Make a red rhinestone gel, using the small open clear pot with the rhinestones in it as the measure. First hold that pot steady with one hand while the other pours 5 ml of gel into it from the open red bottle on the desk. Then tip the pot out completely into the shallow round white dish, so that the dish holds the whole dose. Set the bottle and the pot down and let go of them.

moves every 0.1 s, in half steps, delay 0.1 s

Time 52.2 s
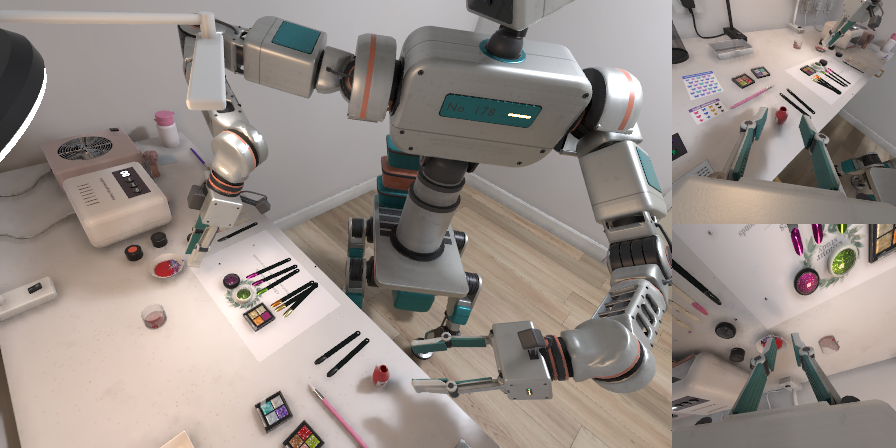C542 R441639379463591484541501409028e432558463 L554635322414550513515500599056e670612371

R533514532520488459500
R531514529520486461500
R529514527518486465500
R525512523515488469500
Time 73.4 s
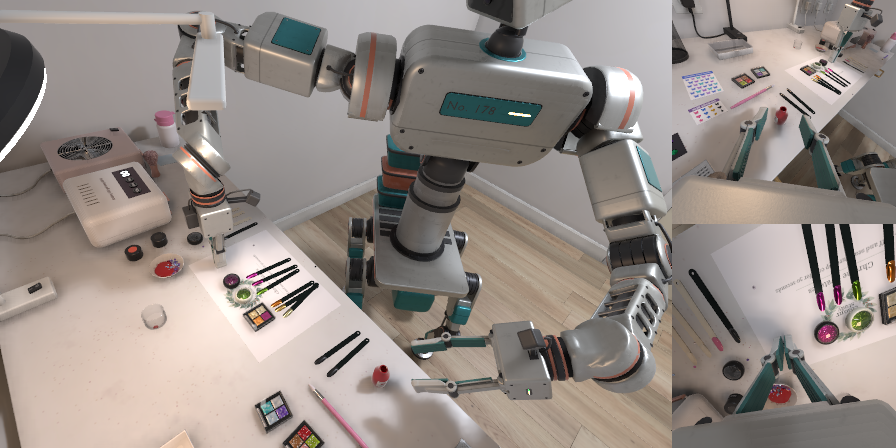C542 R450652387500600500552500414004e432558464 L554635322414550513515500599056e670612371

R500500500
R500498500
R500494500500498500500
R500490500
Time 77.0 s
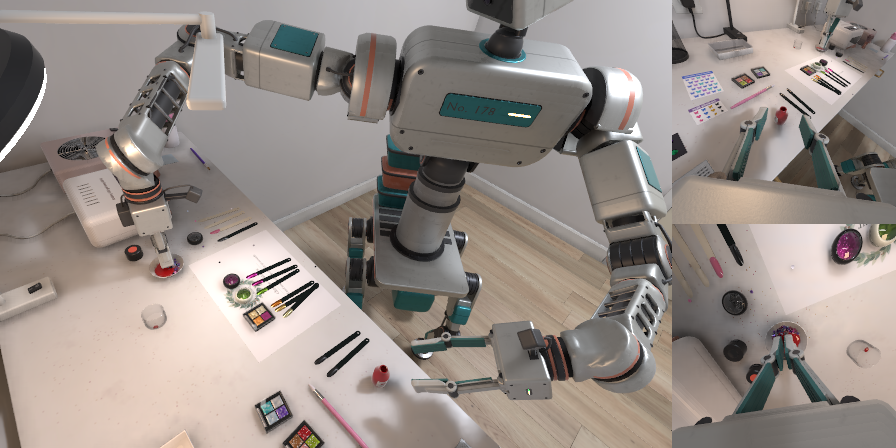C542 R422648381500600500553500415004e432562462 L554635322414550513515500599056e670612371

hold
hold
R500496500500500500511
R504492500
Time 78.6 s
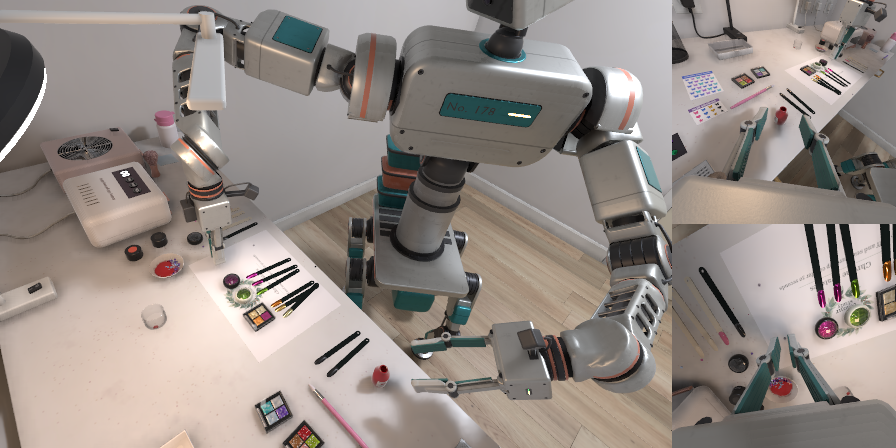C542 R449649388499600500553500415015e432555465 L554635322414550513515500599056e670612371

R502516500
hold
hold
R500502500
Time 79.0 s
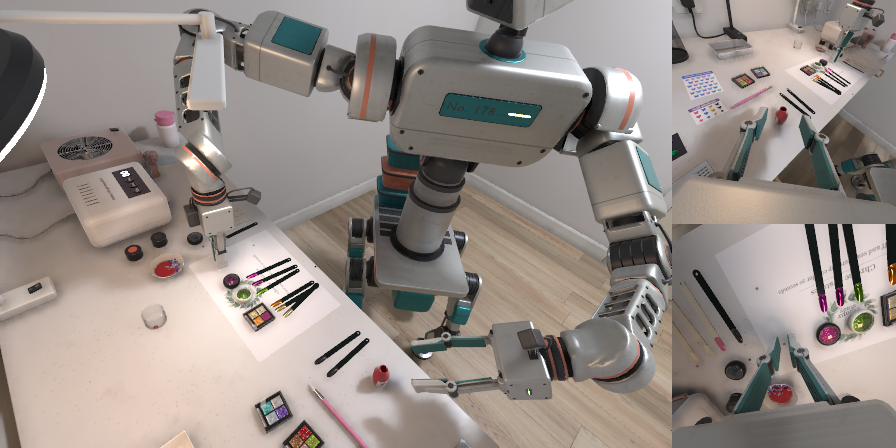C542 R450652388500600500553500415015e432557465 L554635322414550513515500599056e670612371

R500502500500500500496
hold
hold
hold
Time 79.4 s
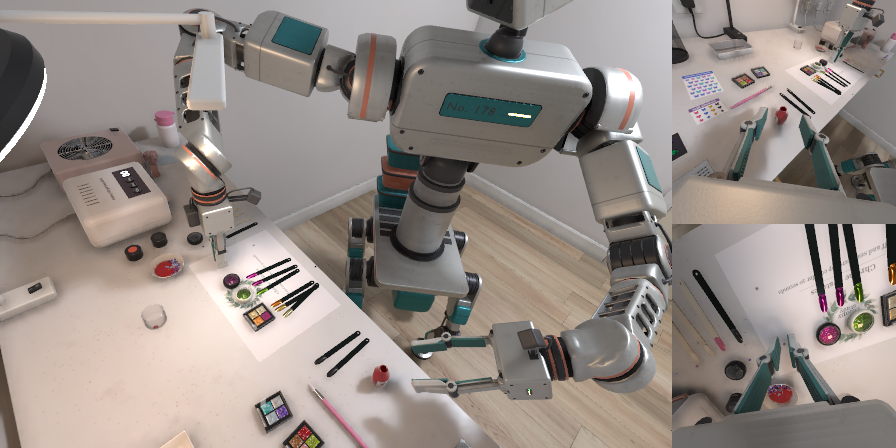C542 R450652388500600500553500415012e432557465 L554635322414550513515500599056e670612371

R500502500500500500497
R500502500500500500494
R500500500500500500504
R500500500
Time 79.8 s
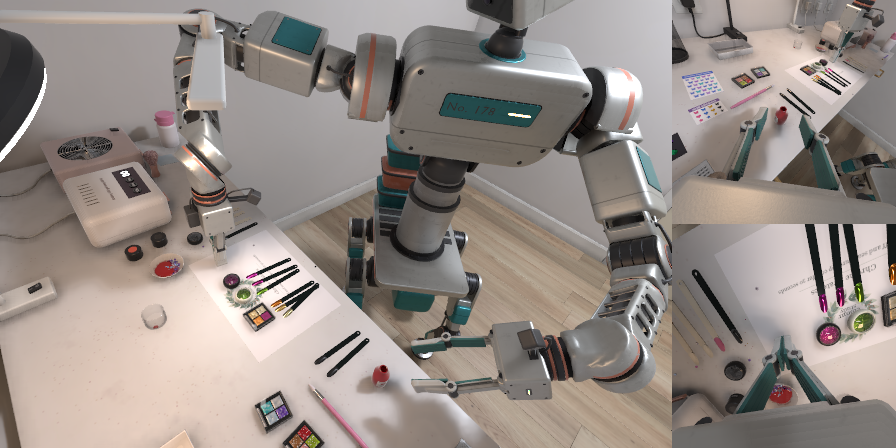C542 R450652388500600500553500415000e432557465 L554635322414550513515500599056e670612371

hold
hold
hold
hold
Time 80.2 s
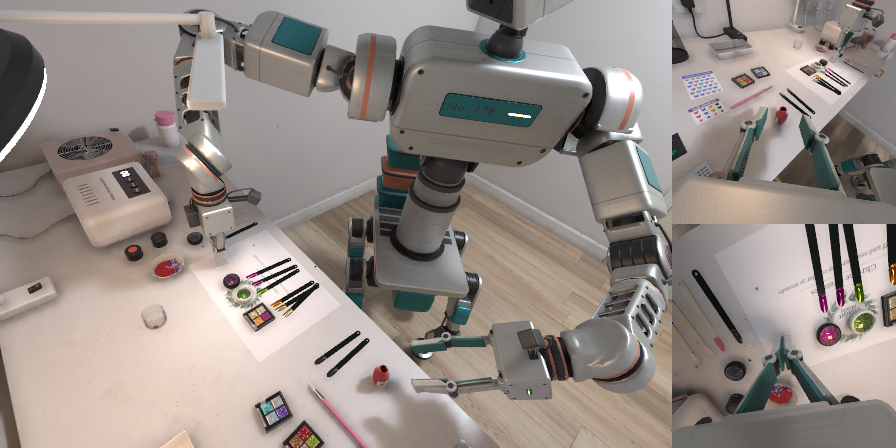C542 R450652388500600500553500415001e432557465 L554635322414550513515500599056e670612371

hold
hold
R500502500500500500497
hold
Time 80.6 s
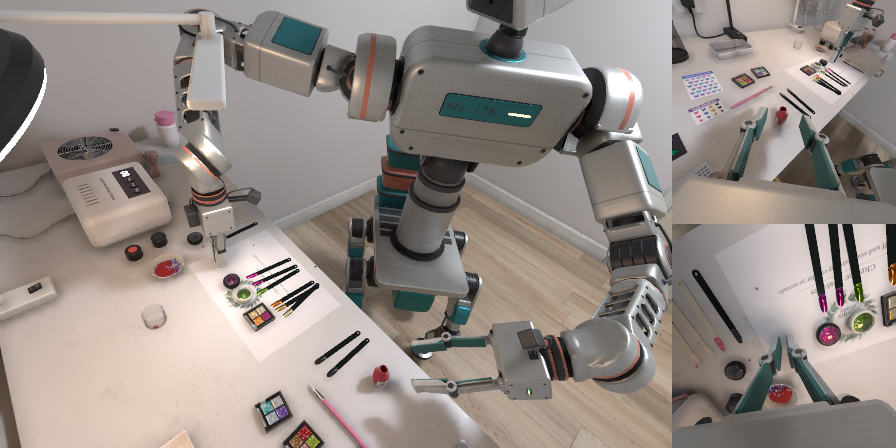C542 R450652388500600500553500415010e432557465 L554635322414550513515500599056e670612371

hold
hold
R500500500500500500504
R500502500500500500495
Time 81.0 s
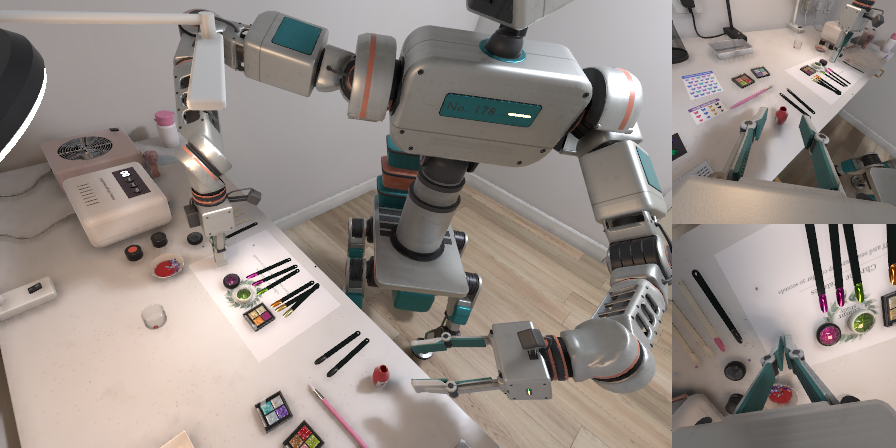C542 R450652388500600500553500415004e432557465 L554635322414550513515500599056e670612371

hold
hold
hold
hold
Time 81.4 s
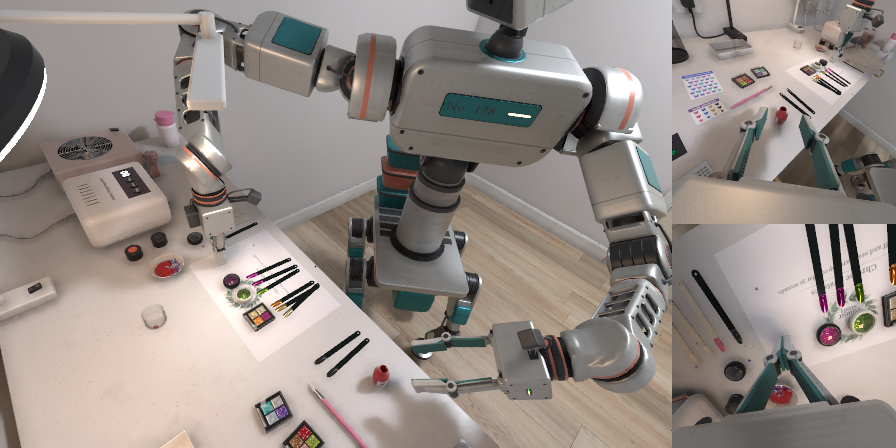C542 R450652388500600500553500415000e432557465 L554635322414550513515500599056e670612371

hold
hold
hold
hold
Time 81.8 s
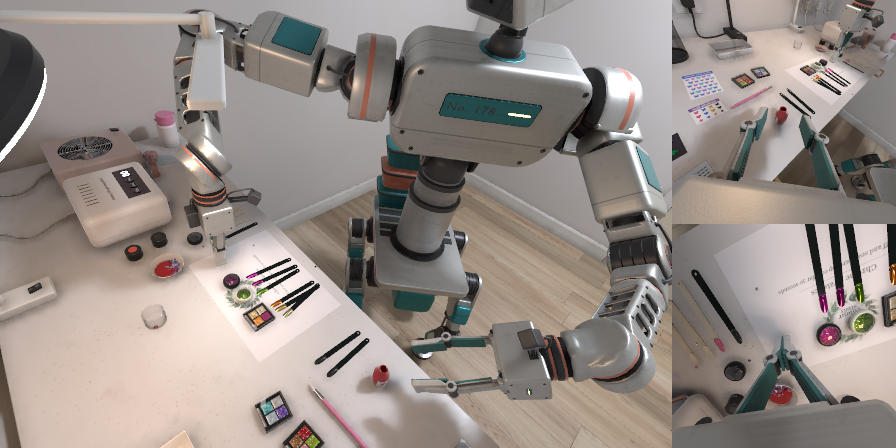C542 R450652388500600500553500415000e432557465 L554635322414550513515500599056e670612371

hold
hold
hold
hold
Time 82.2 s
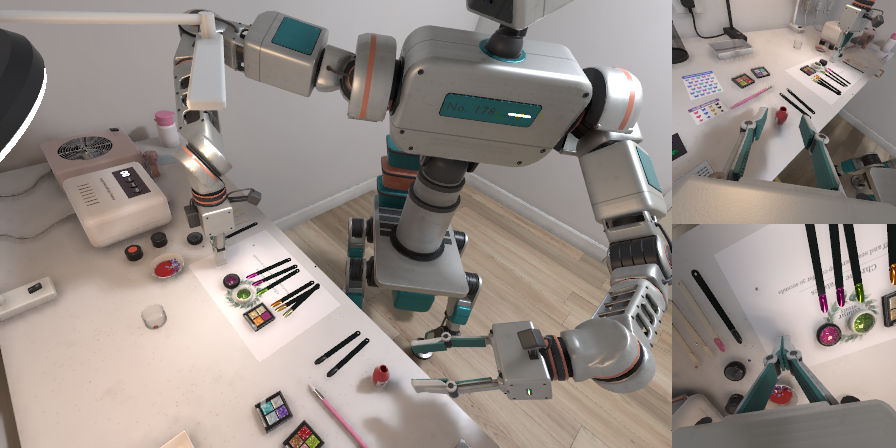C542 R450652388500600500553500415000e432557465 L554635322414550513515500599056e670612371

hold
R500496500
R498490500
R498482500
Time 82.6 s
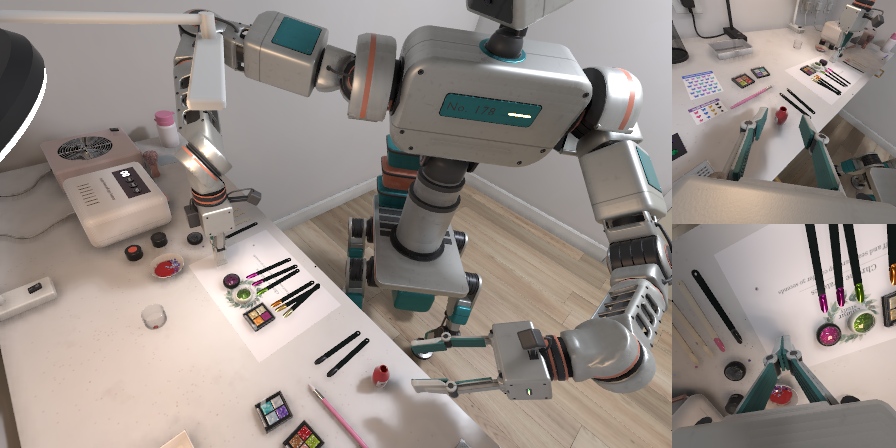C542 R450652388500600500553500415000e432557465 L554635322414550513515500599056e670612371

R494474500
R488470497
R474470493
R462474490
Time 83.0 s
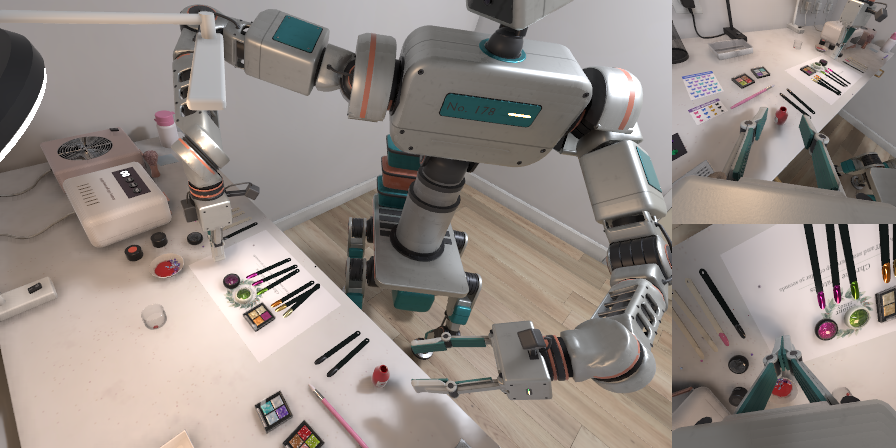C542 R449648388500600500553500415000e433555465 L554635322414550513515500599056e670612371

R455480488e500506502
R453486488
R460492490
R472496493
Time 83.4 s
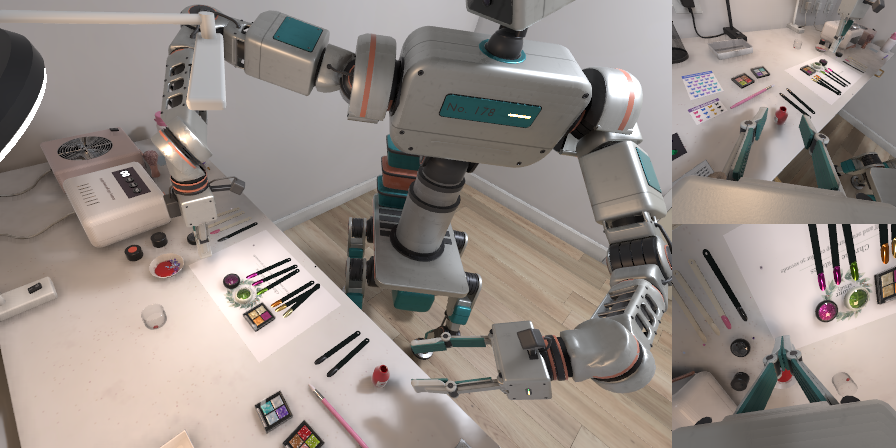C542 R442645386500600500553500415000e433555466 L554635322414550513515500599056e670612371

R484498497
R492500498
hold
hold
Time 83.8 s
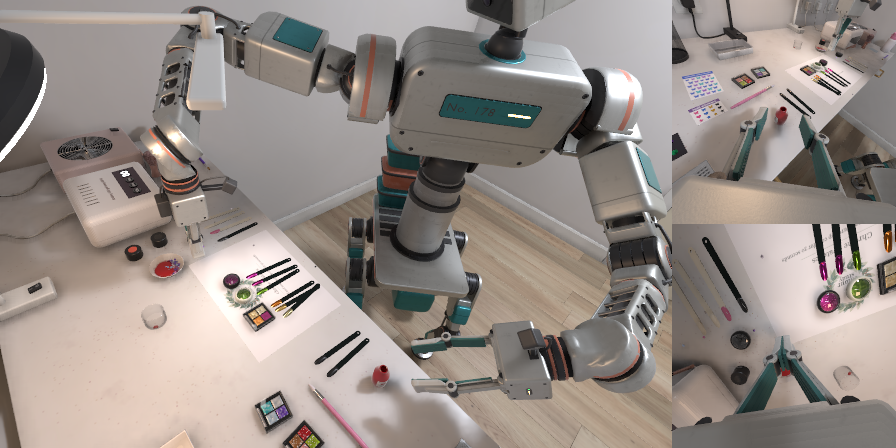C542 R439644385500600500553500415000e433555466 L554635322414550513515500599056e671612371

hold
hold
hold
hold
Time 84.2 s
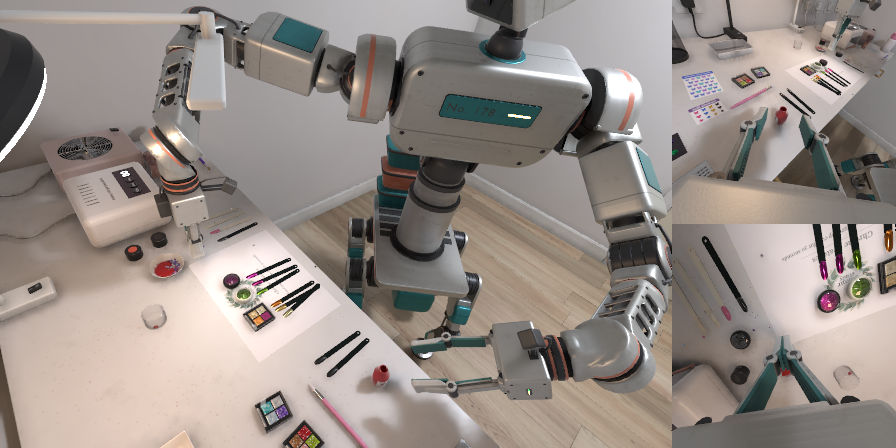C542 R439644385500600500553500415000e433556466 L554635322414550513515500599056e671612371

hold
R494500498
R484500497
R466502492
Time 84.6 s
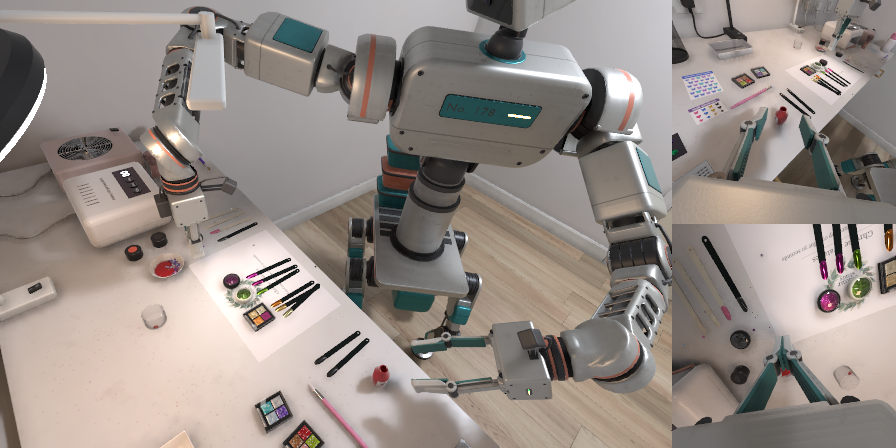C542 R438644385500600500553500415000e432556466 L554635322414550513515500599056e671612371

R452504490500502500500
R439506485
R433508483
R439512485
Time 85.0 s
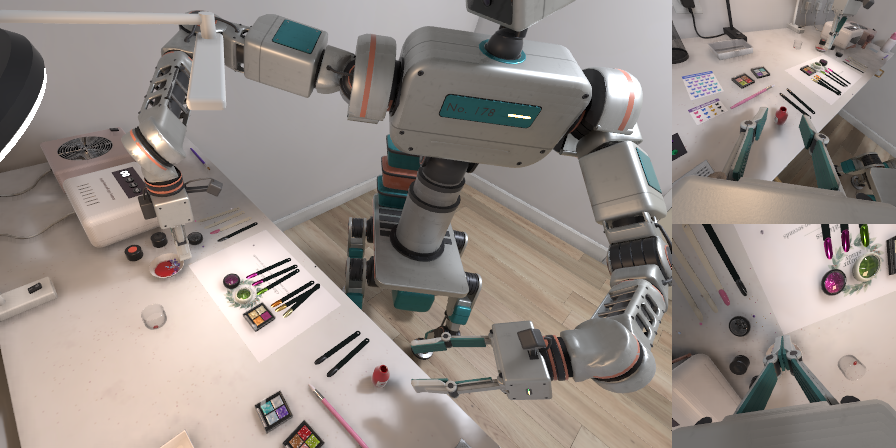C542 R430645383500600500552500415000e432557465 L554635322414550513515500599056e671612371

R453516488500500500515
R470518493
R484518495
R494514498
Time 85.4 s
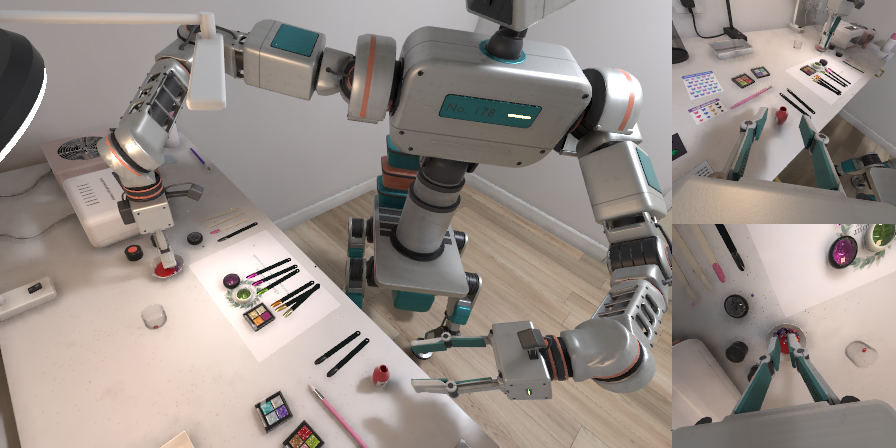C542 R423647381501600500552500415015e432561462 L554635322414550513515500599056e671612371

R496508500500500502500
hold
hold
hold
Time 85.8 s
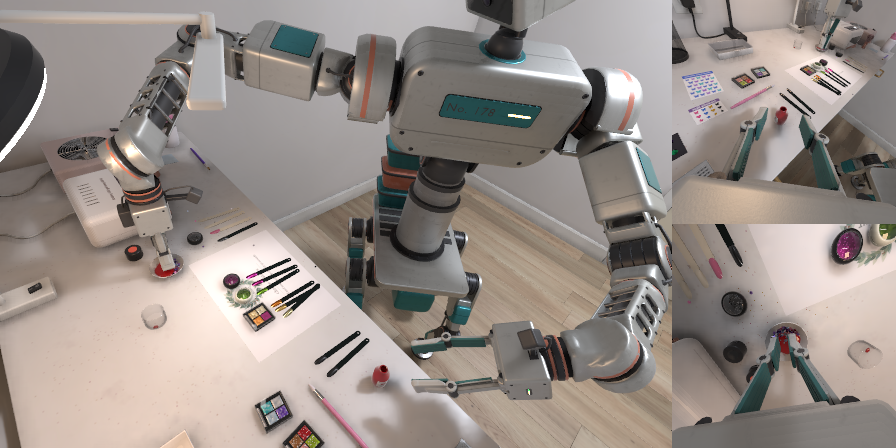C542 R422649381500600500552500415015e432562462 L554635322414550513515500599056e671612371

R500500500
hold
hold
hold
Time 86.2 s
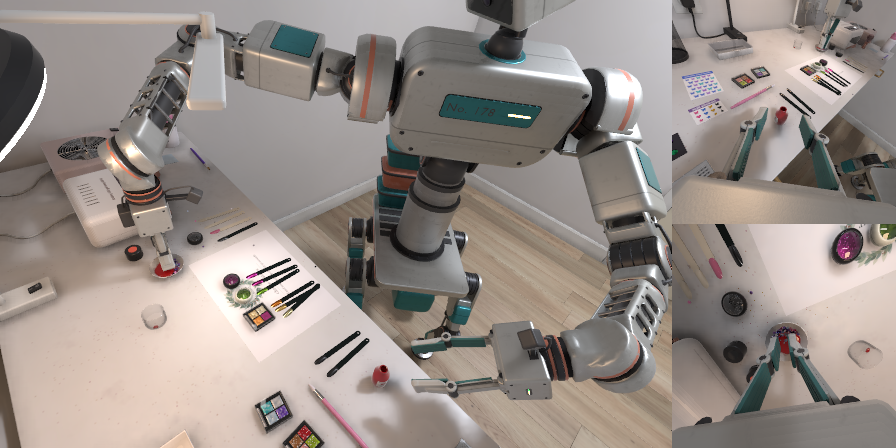C542 R422649381500600500552500415015e432562462 L554635322414550513515500599056e671612371

hold
hold
hold
hold
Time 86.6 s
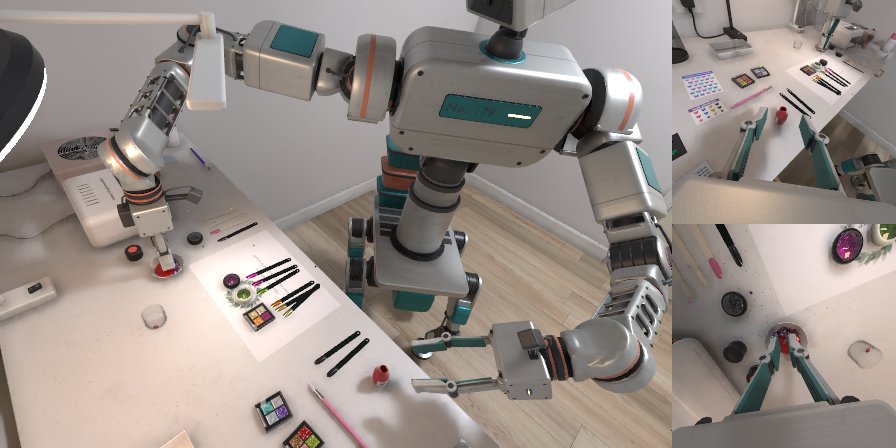C542 R422649381500600500552500415015e432562462 L554635322414550513515500599056e671612371

hold
hold
hold
hold
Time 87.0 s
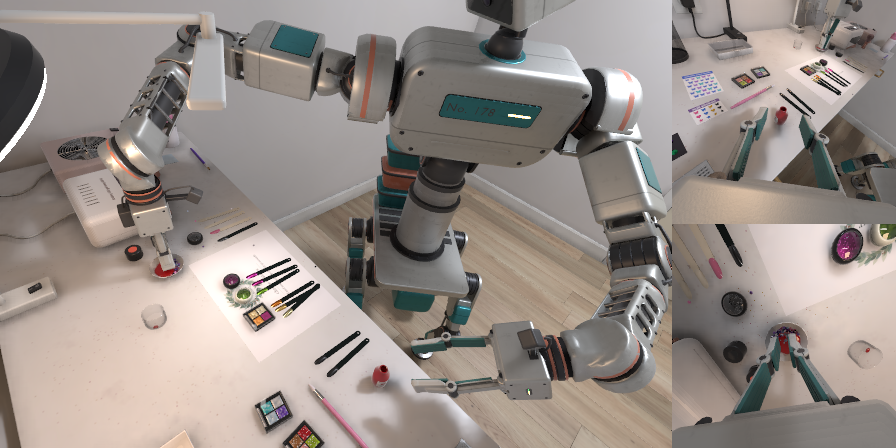C542 R422649381500600500552500415015e432562462 L554635322414550513515500599056e671612371

hold
hold
hold
hold
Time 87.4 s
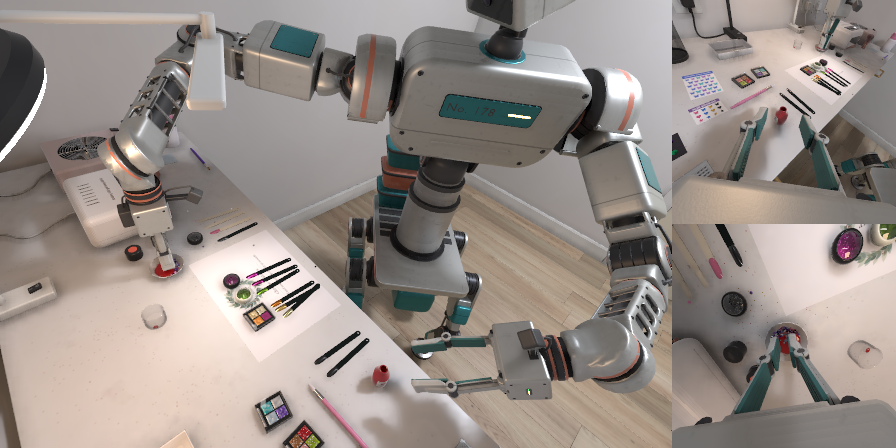C542 R422649381500600500552500415015e432562462 L554635322414550513515500599056e671612371

hold
hold
R500494500
R502488504
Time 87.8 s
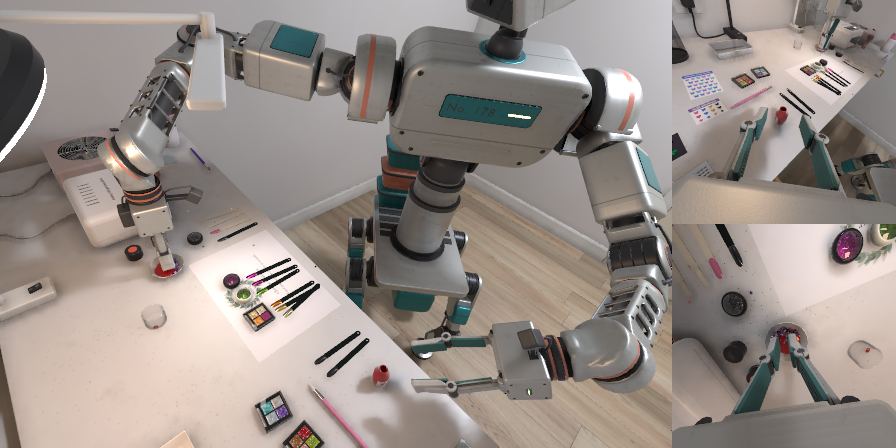C542 R422649381500600500552500415015e432562462 L554635322414550513515500599056e671612371

R503482516
R506478534
R511478563
R514480585e521410563
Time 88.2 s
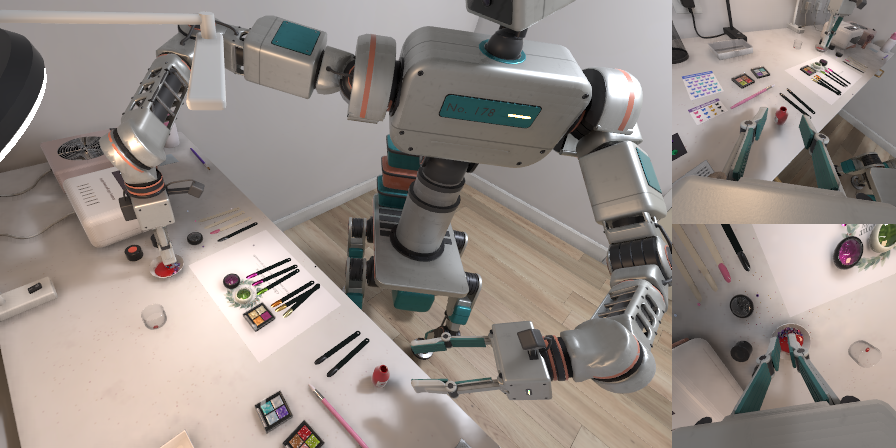C542 R423646384500600500552500415015e432559464 L554635322414550513515500599056e671612371

R515484605e529406573
R511488615e534412578
R502494622e540420580
R492498622e542432578
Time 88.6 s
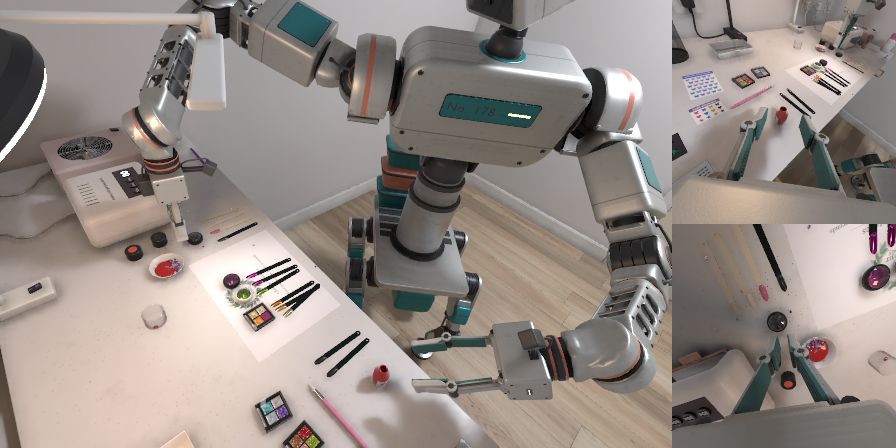C542 R425643401499600500552500415015e436544475 L554635322414550513515500599056e670612371

R480500621e541448574
R471504615
R463512602
R464522584
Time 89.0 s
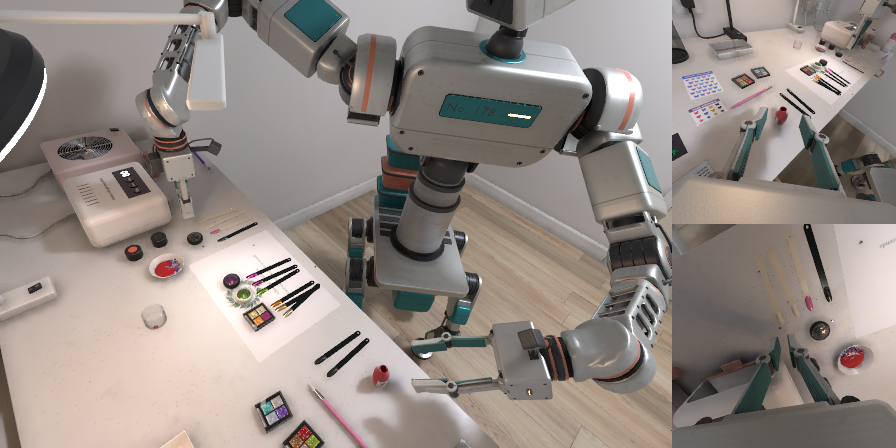C542 R422643421500600500552500415015e443534487 L554634322414550513515500599056e670612371

R471530559
R480536537500498500500
R489534520
R496530510
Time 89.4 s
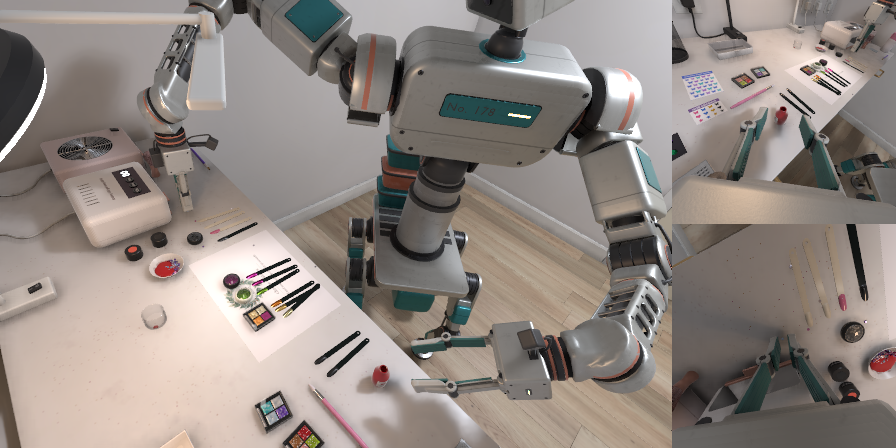C542 R417648430500600500552500415015e445533493 L554635322414550513515500599056e670612371

R498520502
R500512500
hold
hold
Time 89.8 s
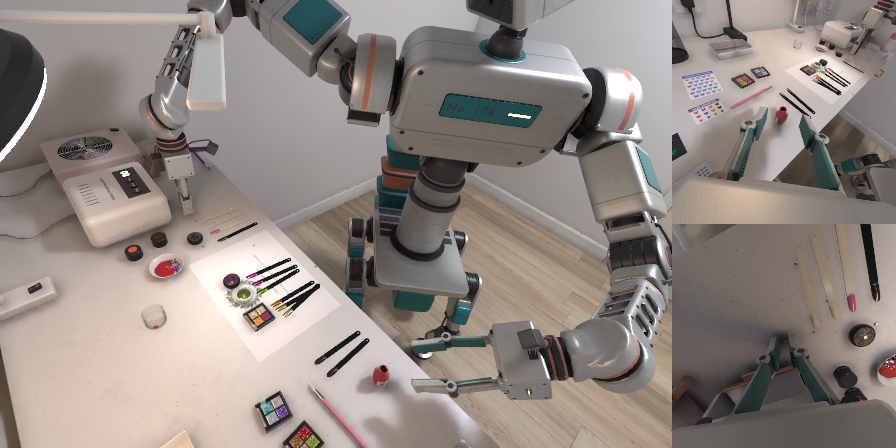C542 R417652431500600500553500415015e444535492 L554635322414550513515500599056e670612371

hold
R500500500500500500496
hold
R500502500
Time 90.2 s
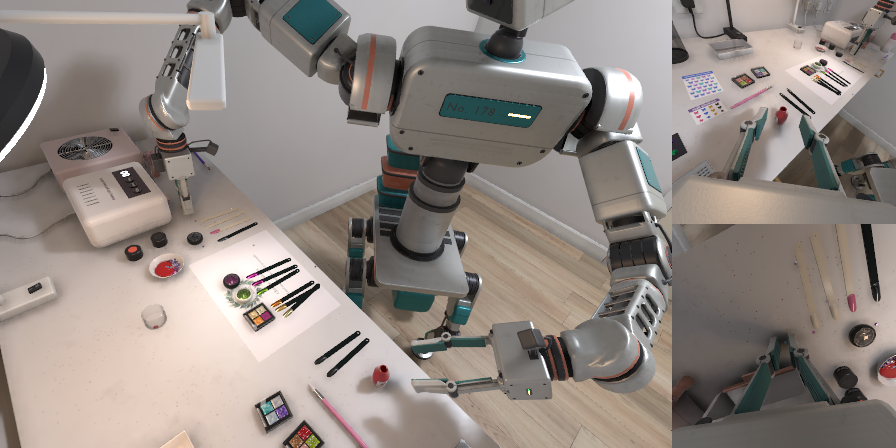C542 R417652431500600500553500415014e444535492 L554635322414550513515500599056e670612371

hold
R500502500500500500497
hold
hold
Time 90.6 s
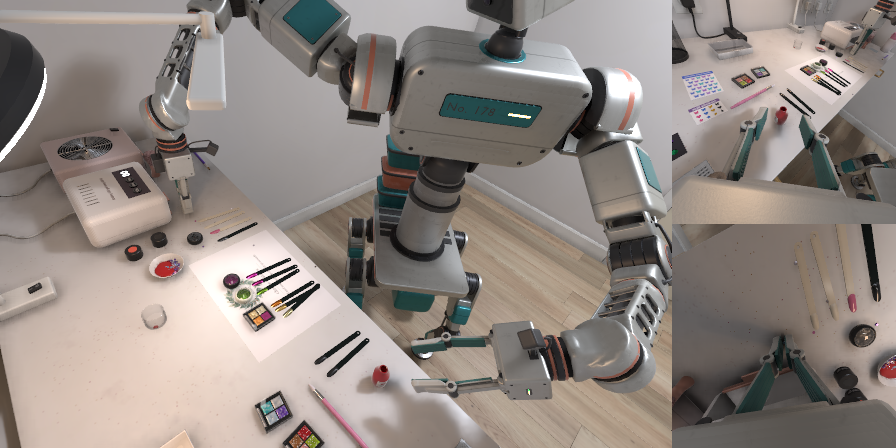C542 R417652431500600500553500415006e444535492 L554635322414550513515500599056e670612371

hold
R500500500500500500494
R500502500
hold
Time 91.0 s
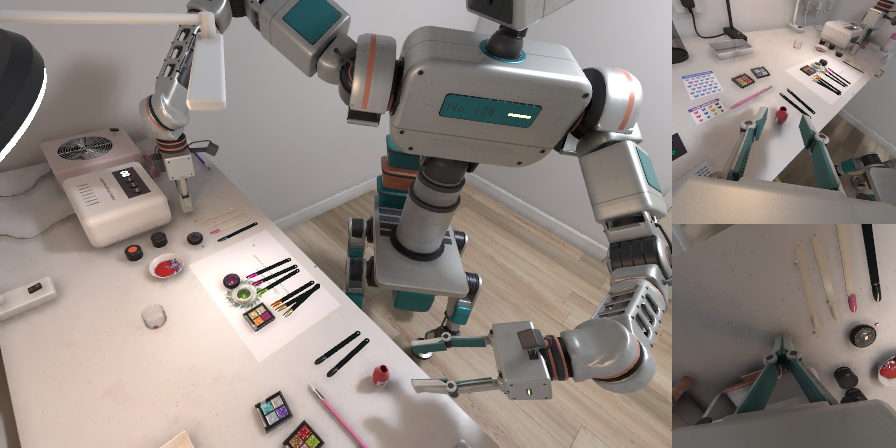C542 R417652431500600500553500415000e444535492 L554635322414550513515500599056e670612371

hold
hold
hold
hold
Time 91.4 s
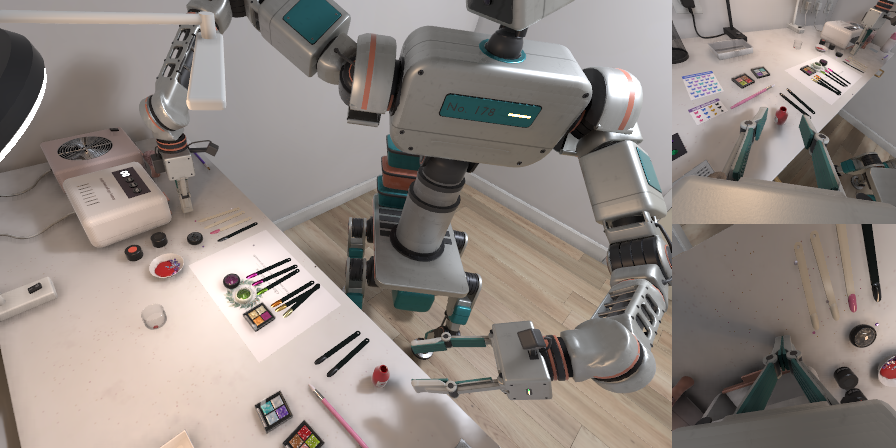C542 R417652431500600500553500415000e444535492 L554635322414550513515500599056e670612371

hold
hold
hold
hold
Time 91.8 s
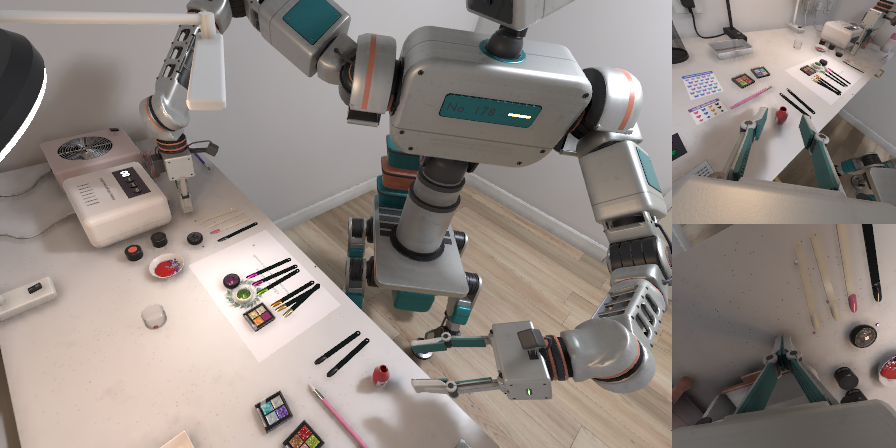C542 R417652431500600500553500415000e444535492 L554635322414550513515500599056e670612371

R500498500
R500496500
R500490500
R500482500
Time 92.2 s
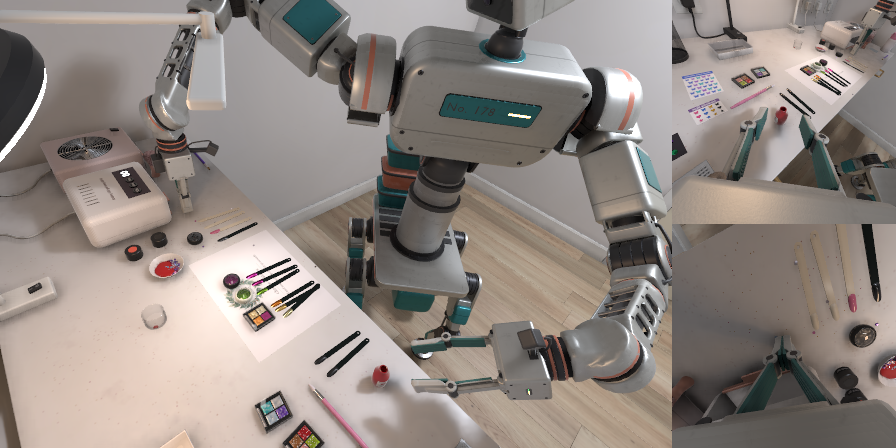C542 R417652431500600500553500415000e444535492 L554635322414550513515500599056e670612371

R502472494e508494508
R509466486
R518466467
R527468447
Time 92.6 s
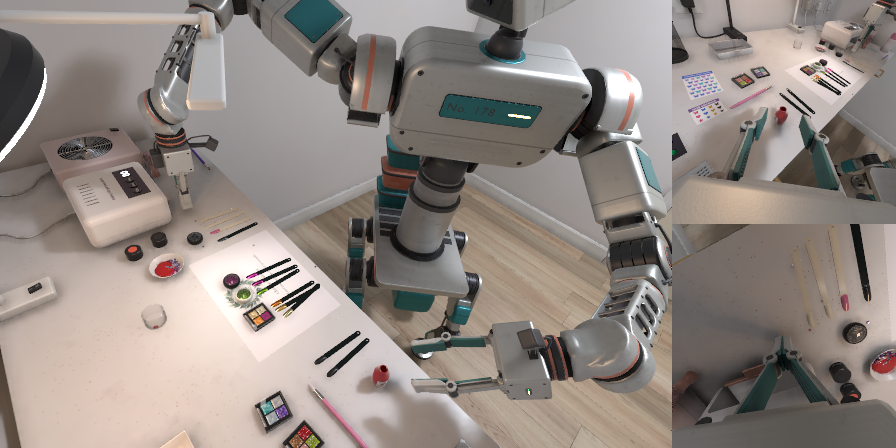C542 R418648430500600500553500415000e445533493 L554635322414550513515500599056e670612371

R534476423
R536486406
R531496391e463536436
R523500385e459552430
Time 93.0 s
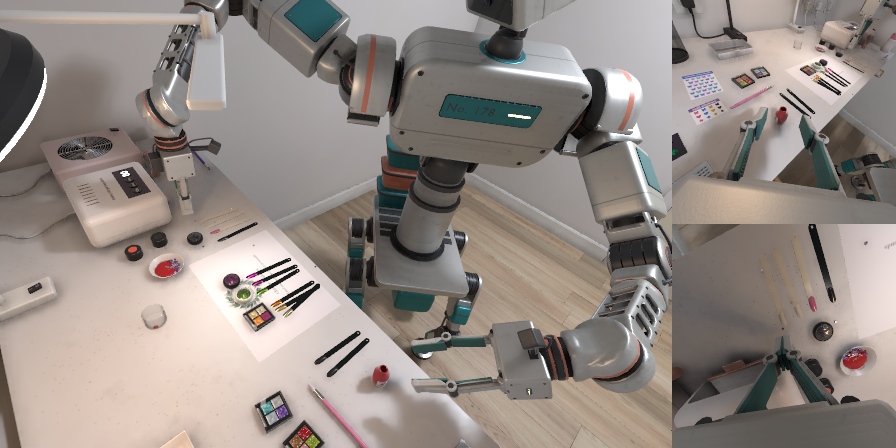C542 R423644417500600500553500415000e443533488 L554635322414550513515500599056e671612371

R510502380e457568426
R500504382
R489506383
R483510389
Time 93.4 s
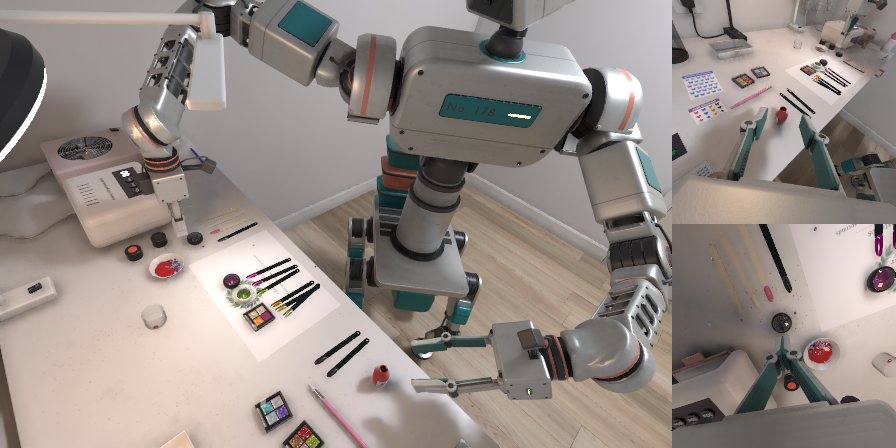C542 R424644398500600500553500415000e436543476 L554635322414550513515500599056e670612371

R480514405
R483520425500500500515
R488522451
R493520474
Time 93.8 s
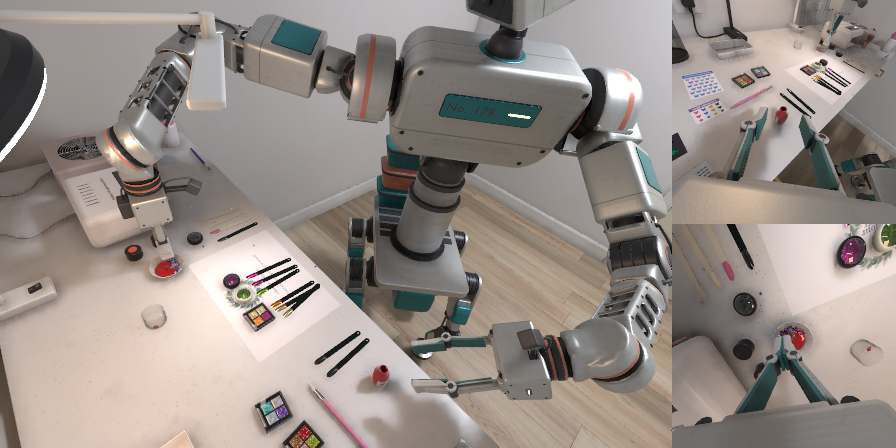C542 R421646383501600500553500415000e432558464 L554635322414550513515500599056e671612371

R497516488
R498510496498500502500
hold
hold
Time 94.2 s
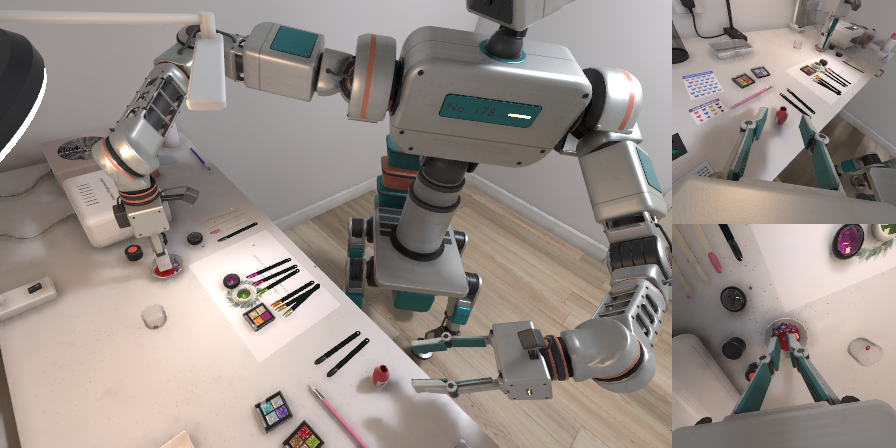C542 R421649380500600500553500415015e432563461 L554635322414550513515500599056e671612371

hold
hold
hold
hold
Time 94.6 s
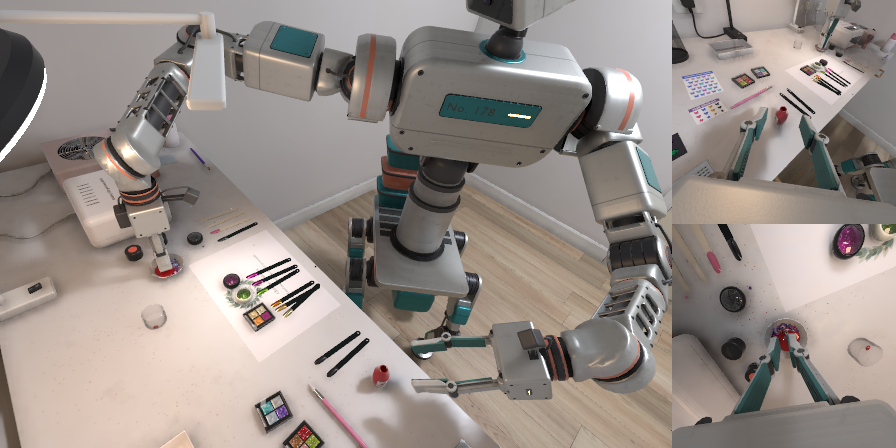C542 R421649380500600500553500415015e432563462 L554635322414550513515500599056e670612371

hold
hold
R500494502
R502488506
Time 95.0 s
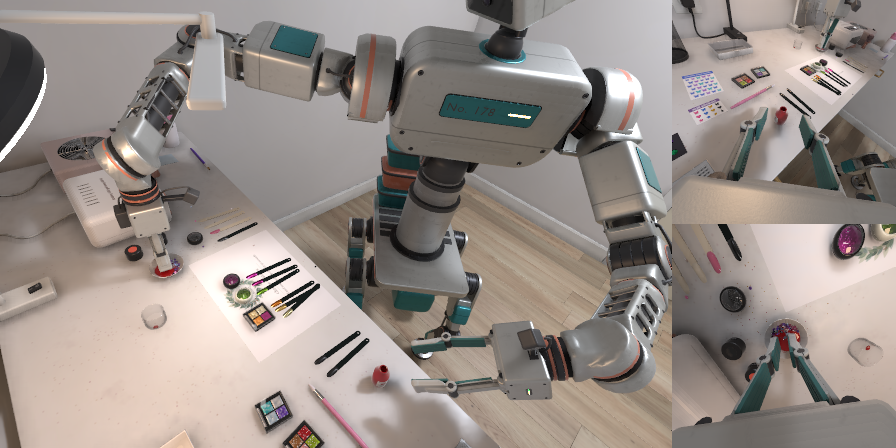C542 R421649380500600500553500415015e432563462 L554635322414550513515500599056e670612371

R505480520
R510476539
R517476569
R522478593e523404565
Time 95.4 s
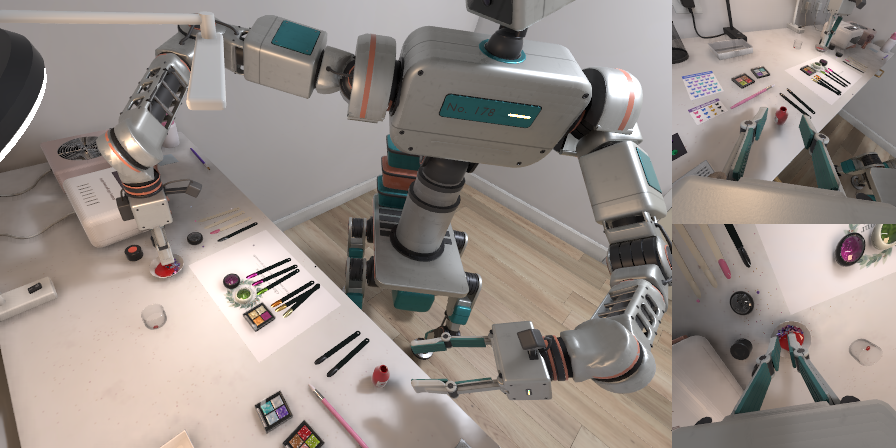C542 R422646384500600500553500415015e432558464 L554635322414550513515500599056e670612371

R523484615e532400578
R518490625e540408584
R506496632e544418584
R494498634e546430582
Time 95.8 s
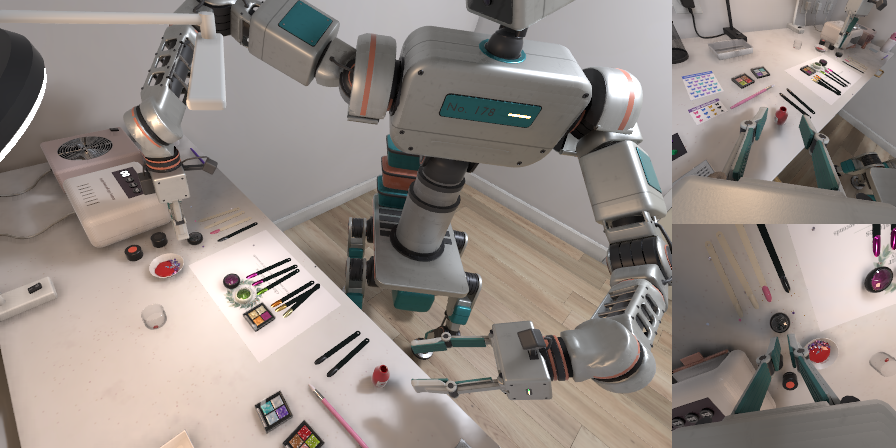C542 R425644402499600499553500415015e437542476 L554635322414550513515500599056e670612371

R482500633e546444580
R472504631e544460576
R469514615e535478564
R471522597e526490549
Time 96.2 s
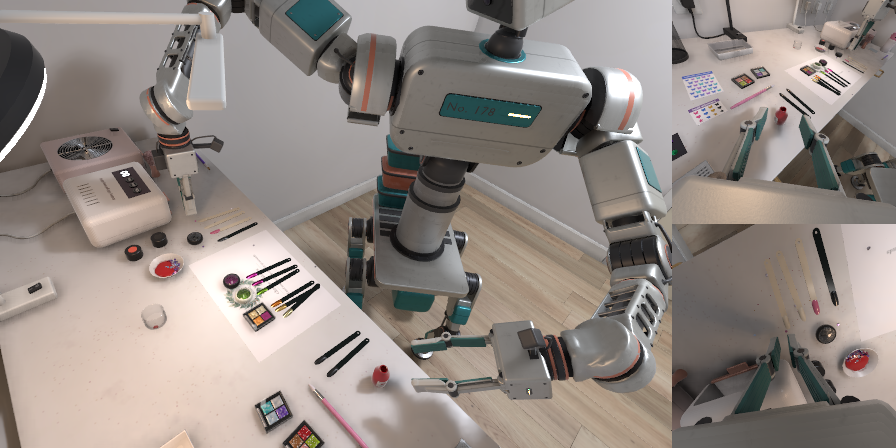C542 R422644424500600499553499415015e444532489 L554635322414550513515500599056e670612371

R477530569e513502529
R484536545e501510512
R491536524e494514500
R496532510e490512494
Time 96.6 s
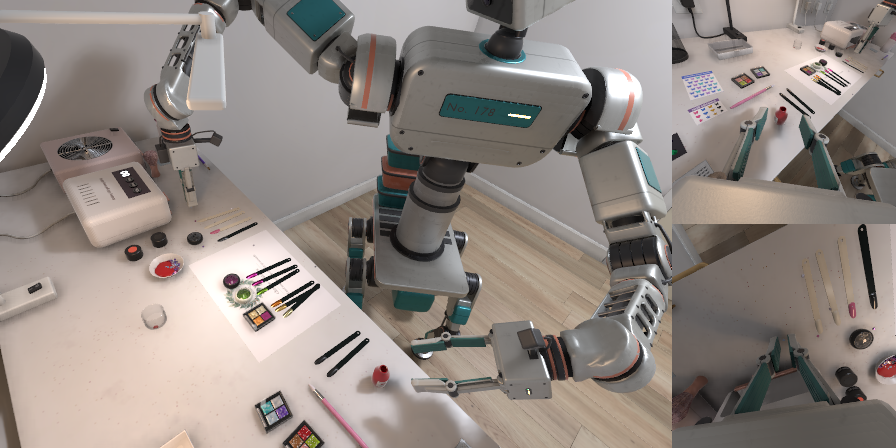C542 R419649435500600499553499415015e448532496 L554635322414550513515500599056e670612371

R498520504e492508494
R500512500e494506494
Re498504496
hold
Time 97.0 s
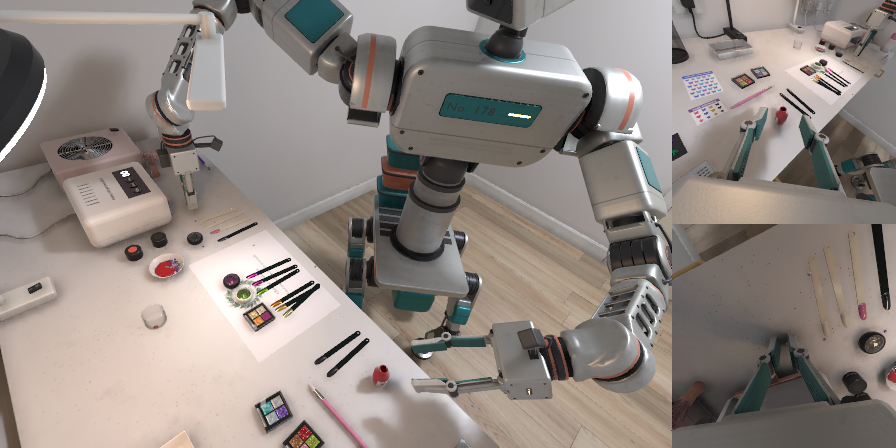C542 R418652436500600500553500415015e446533495 L554635322414550513515500599056e670612371

hold
R500504500500500500500
hold
hold
